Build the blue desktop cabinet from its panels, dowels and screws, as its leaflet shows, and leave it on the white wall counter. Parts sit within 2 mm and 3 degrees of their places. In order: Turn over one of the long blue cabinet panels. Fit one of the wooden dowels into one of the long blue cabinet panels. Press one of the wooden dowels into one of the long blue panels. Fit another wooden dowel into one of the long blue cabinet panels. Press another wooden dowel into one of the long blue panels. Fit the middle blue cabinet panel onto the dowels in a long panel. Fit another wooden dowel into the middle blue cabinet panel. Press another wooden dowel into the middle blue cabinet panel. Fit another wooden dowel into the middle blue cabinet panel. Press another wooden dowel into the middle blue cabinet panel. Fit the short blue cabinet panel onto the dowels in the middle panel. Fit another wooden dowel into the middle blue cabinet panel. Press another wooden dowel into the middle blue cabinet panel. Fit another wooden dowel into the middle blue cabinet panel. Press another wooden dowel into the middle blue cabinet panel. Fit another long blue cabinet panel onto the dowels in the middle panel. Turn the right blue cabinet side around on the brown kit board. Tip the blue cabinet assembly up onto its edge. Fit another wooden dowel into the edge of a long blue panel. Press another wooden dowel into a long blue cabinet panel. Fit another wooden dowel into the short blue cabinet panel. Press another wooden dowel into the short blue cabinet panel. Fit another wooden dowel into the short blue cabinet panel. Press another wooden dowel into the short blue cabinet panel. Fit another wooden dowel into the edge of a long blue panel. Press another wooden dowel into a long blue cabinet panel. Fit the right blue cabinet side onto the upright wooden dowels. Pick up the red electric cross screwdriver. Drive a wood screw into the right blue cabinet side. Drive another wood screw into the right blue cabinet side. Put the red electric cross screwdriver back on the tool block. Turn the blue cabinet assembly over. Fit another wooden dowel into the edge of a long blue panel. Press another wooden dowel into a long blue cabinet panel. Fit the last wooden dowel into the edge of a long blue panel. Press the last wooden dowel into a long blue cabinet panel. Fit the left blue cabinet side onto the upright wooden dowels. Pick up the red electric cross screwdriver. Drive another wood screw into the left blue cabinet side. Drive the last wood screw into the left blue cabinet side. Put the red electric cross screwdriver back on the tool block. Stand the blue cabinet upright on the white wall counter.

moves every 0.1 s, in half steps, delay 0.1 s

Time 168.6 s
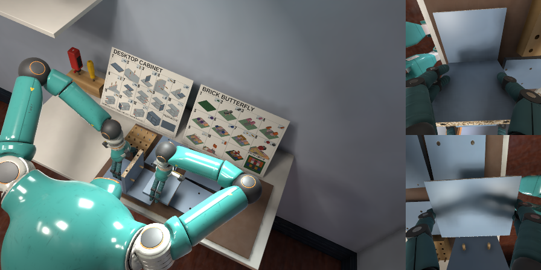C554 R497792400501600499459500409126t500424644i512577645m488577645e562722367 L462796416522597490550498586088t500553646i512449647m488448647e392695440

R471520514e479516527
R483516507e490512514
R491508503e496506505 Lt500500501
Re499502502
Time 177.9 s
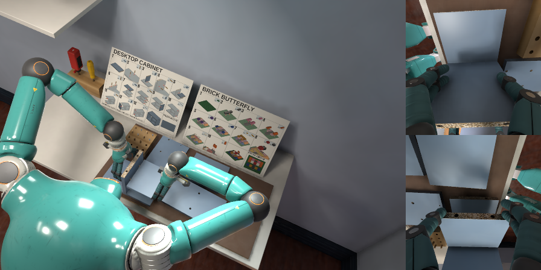C554 R499796399481598508468501405102t500440645i512558647m488561646e572728352 L463796415518598491549498587088t500553646i512449647m488446646e395694440

hold
Rt500498500m500492502 Lm500505501
R471496512506498508500
Rm500491502 Lt500502499
Rt500499501 Lm500505501
R471496512504494508500t500499500m500490501 L531496487497508491500m500506501
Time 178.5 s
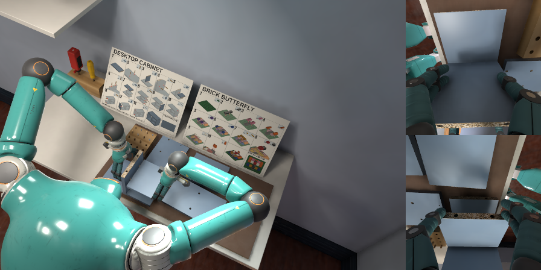C554 R499796399480598508468501405102t500440645i512558647m488560646e572728352 L463796415518598491549499587089t500553646i512449647m488447646e395694440

R471496512504488508500 L531496489499516491500
R471498512506490508500t500502500i500498500m500495501 L531496489499512491500
R472496510506506506500t500508501i500495501m500495501 L531496487499496491500
R472496510505506506500t500510501i500494501m500493501 L530496484499496491500t500502501
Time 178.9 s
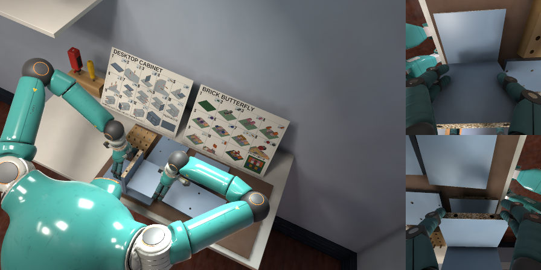C554 R499796399480598508468501405102t500439645i512558647m488559646e572728352 L463796415518598491550499587087t500553645i512449647m488449647e395695440

R471496512504490508500t500506501i500496501m500493502 L529494486497510491500
R473496513503488509500t500503501i500499500m500492502 L531494489497512491500e513500500
R470496508504504508500t500501500i500502499m500494501 L531496487499496491500m500503501
R470496508504506508500 L529496486499494491500t500502500
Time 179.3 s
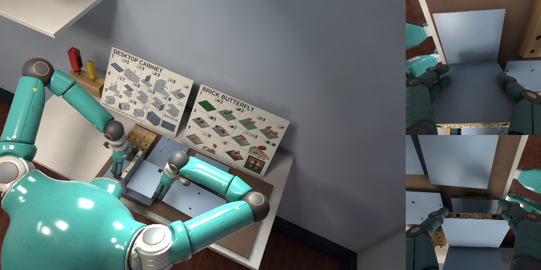C554 R499796400480598508468501405095t500445646i512553648m488560647e572728352 L463796415518598491550499587087t500553646i512449647m488449647e395694440

R472496510502490507500t500498500i500503500 L531496489497510491500
R471496512502490507500m500495501 L531496489497512491500
R470496509504506508500i500502500 L531496487499496491500
R472496508504510508500t500497500e495500511 L529496486499492491500
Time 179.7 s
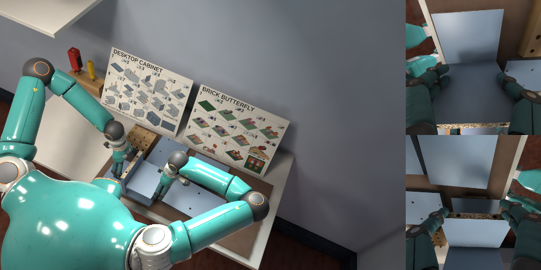C554 R499796400481598508468502405096t500446646i512556647m488561646e571728353 L463796415518598491550498587087t500552646i512449647m488449647e396694440

R472496510503500509500e494498513 L529496486497500491500
R473496513504496508500m500495501 L531494489497504491500
hold
Lm500503500
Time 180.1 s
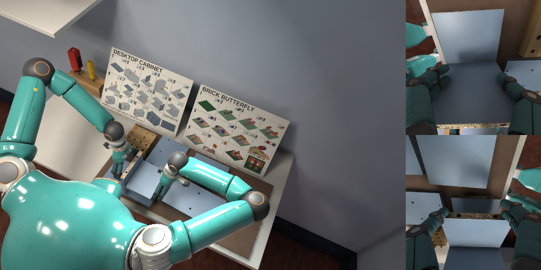C554 R499796399481598509467502405097t500445646i512557647m488562646e572727353 L463796415518598491550499587088t500553645i512449647m488448647e396694440

Ri500501500
hold
R472496510502494507500 L529494488497506491500
R471496512502486507500 L531494487497514491500
R471496512504490508500t500497500m500496501 L531494487499512491500e517500499
R469496511504506508500 L532494485499496491500e520494496
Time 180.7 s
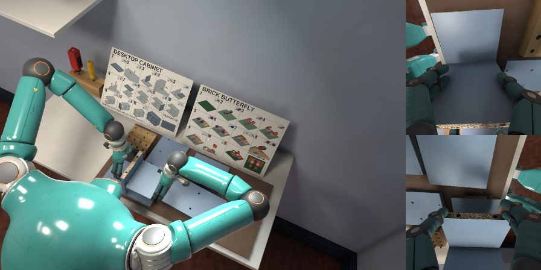C554 R499796400481598508468501405098t500444646i512557647m488561646e571727353 L463796415518598491550499586088t500553645i512449647m488448647e395694440

R470496509504506508500 Le518496497
R471496512503490509500 L531494487497510491500
R471496514503488509500t500499500i500497500m500493502 L531494489497510491500
R471494512504506508500 L531494487497496491500
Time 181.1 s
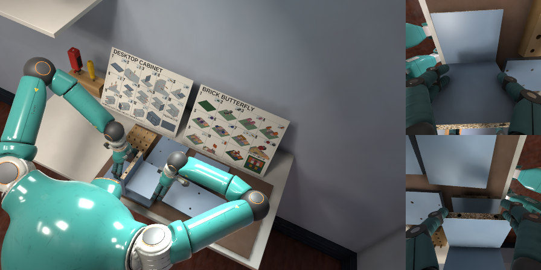C554 R499796400480598508469501405099t500444646i512557647m488562646e571727353 L463796415518598491550498586088t500553645i512449647m488448647e396693440

R472496510505508506500t500501500m500493501 L531494487497494491500
R471496512504492508500t500498500i500501500m500494501 L531494487497510491500
R471494514502490507500t500499500i500499500m500493501 L531494489497512491500
R471494512504506508500 L531494487497494491500e518496495
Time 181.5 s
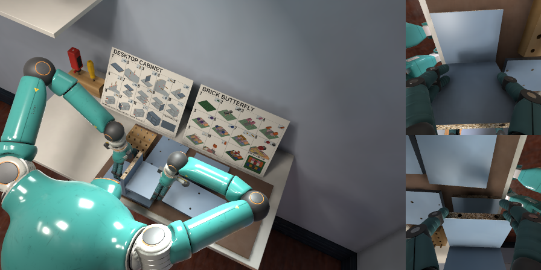C554 R499796400480598508469502405097t500445646i512555647m488563645e571728353 L463796415518598491551498586088t500553645i512449647m488448647e396694440

R470496509504510508500 L531494487499490491500
R471496512504502508500t500497500i500503500m500494502 L531494487497500491500
R471496512504498508500 L531494487495504490500
R471494512504498508500
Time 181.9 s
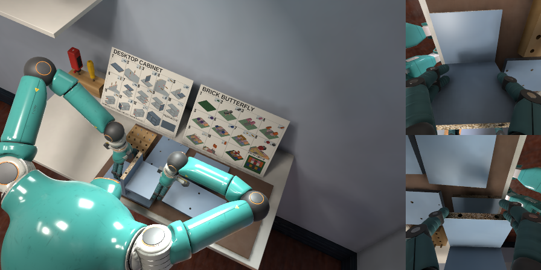C554 R499796400480598508468502405097t500446646i512555647m488564645e571728353 L463796415518598492550498587089t500553645i512449647m488448646e397693439

Rt500498500i500499500m500493502 Lm500504501
Ri500498500
Rt500499500i500497500m500492501
R471496512502496507500 L531494487496506492500
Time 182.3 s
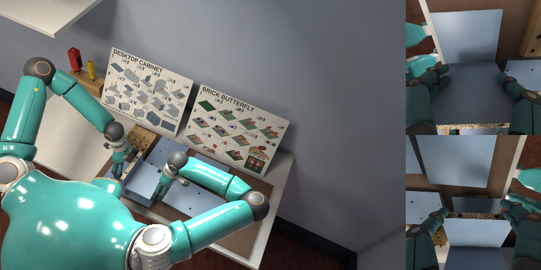C554 R499796400480598508468502405097t500446646i512556647m488564646e571728353 L463796415518598491550498587089t500554645i512449647m488448647e397693439

R471496512502488507500 L533494487496514492500
R471494512505490506500 L533494487497512491500t500501500
R469494511505508506500t500498500m500494501 L532496485499496489500m500504500
L532494485499494491500
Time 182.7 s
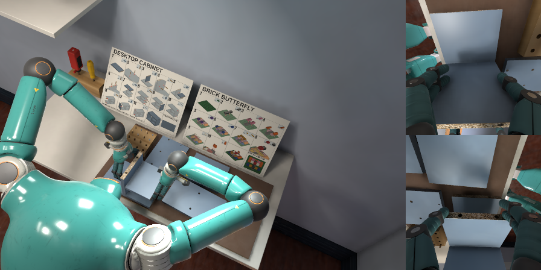C554 R499796400480598508469501405095t500446646i512554647m488562646e571728353 L463796415518598491550499587088t500553645i512449647m488448647e397693439

R469496511503490509500t500496500i500503500 L532494485497510491500m500505501
R471494514504490508500 L533494487497512491500t500501500m500505501
R471494512504506508500 L531494487497496491500
R471496512504510508500 L532494485497490491500e518492495
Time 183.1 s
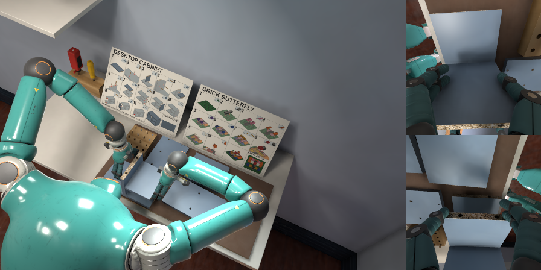C554 R498796400480598508469501405096t500446646i512556647m488562645e571728353 L463796415518598491550499586088t500553645i512449647m488449647e397693439

R471496512504502508500 L531494487497498491500
R471494512504498508500m500495502 L533494487497504491500
R471494512
hold
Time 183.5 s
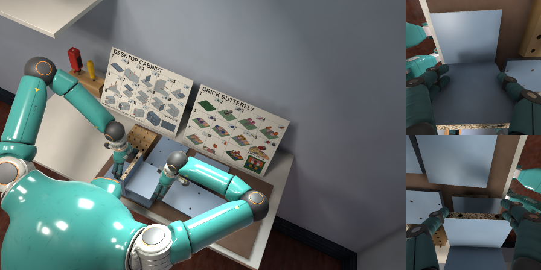C554 R498796400480598508468502405097t500445646i512557647m488562646e571728353 L463796415518598491550499587088t500553645i512449647m488448647e398692439

Rm500495501
hold
R488496505503496505500t500495500i500502500m500497501 L519496493498502493500t500508500i500494500m500498501
R524498491501492503500t500484498i500512498m500507499e515486473 L492498506499502497500t500509500m500497501
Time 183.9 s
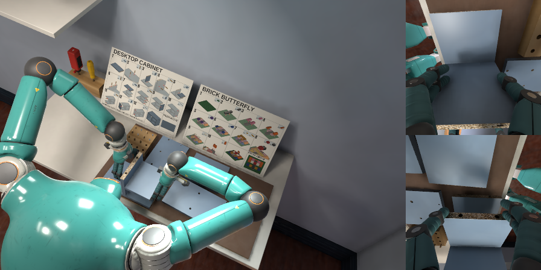C554 R498796400480598508468501405097t500445646i512557647m488562646e571728353 L463796415518598491550499587088t500553645i512449647m488448647e398692439

R550496480503476499500t500473494i500524494m500520495 L472500523501500503500t500510500m500495501
R554490481504448495500t500471491i500526492m500524493 L467500544503498505500t500505500m500496500
R541482490508428494500t500482493 L483496555503498505500t500499500m500497499
R535482494508422494500t500494497 L498498562502496507500t500497500
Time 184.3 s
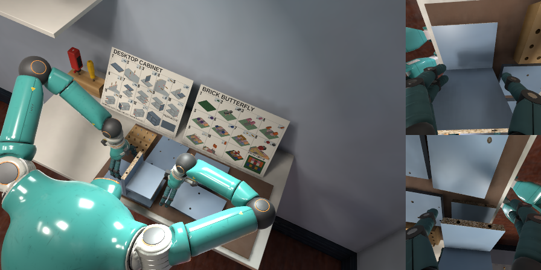C554 R506795397479598506488504401126t500421642i512577643m488578642e575724345 L459796420517598492549498587102t500562646i512443647m488444648e392693439

R535486494508422496500t500498499 L508498563503496509500t500497500e508506502
R535490494508422496500 L510496562503496509500e515502500
R533494494508422496500 L511496560504494508500t500492500i500508500m500507500
R533500494506422495500 L509498559502494507500t500488500i500512500m500512500
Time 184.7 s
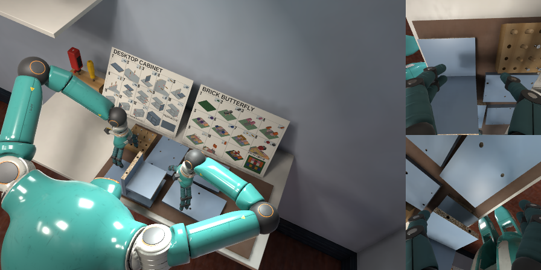C554 R514792395480598500545509411126t500413638i512586639m488585639e576722341 L460795434511599495547499588100t500559646i512443647m488443647e392694440

R533500496508422494500 L508496561502496507500i500512500m500512500
R533500496508422494500 L510494562504496508500t500493500i500512500m500512500
R531500493508420496500e503492490 L511496560504494508500t500496500i500512500m500512500
R531500493508420496500 L508498561504494508500t500495500i500512500m500512500
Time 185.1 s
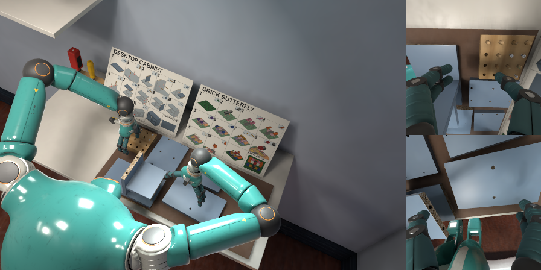C554 R521791394485599496587511452126t500413638i512586639m488586639e576722339 L462794447506600497543500590075t500548646i512456647m488455647e395697441

R533500494508422496500 L508504557504496508500t500493500i500512500m500512500
R533500494508422496500 L509516547503498505500t500492500i500512500m500512500
R533504494508422494500 L505526531501498503500t500489500i500512500m500512500
R531508493508422494500 L502528515t500488500i500512500m500512500
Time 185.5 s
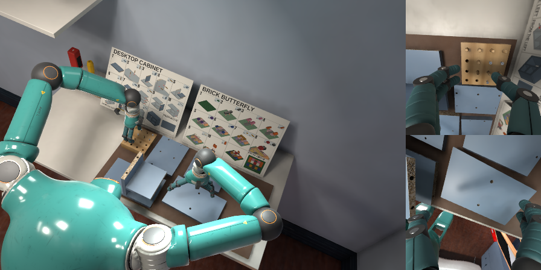C554 R528791393491599494599510509126t500413638i512586639m488586639e577721336 L464796459501600499541500591054t500541646i512470647m488469647e400701442

R530512492508422496500 L501524504t500488500i500512500m500512500
R531516493508422496500e505496478 L500516500t500488500i500505500m500506500
R531516495508428496500e502494480 L500510500t500487500i500505500m500506500
R525514495506440495500 L500506500t500498499m500502499
